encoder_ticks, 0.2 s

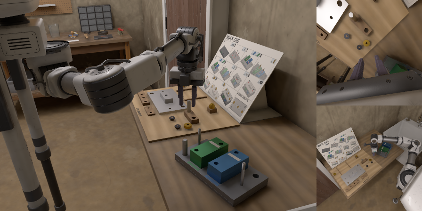R joints 74 98 -80 115 102 -96 -10, 658 -118 132, 0 0 -100, 79 -61 0, 32. Torso joints 613. Base. Camera 305 -868 519, 28 86 -43, 94 -33 -5
2895,3167,1142,3358,3210,961,1933,32,613,0,0,2048

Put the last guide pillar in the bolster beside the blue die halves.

2804,3179,1127,3327,3211,974,1960,32,613,0,0,2048
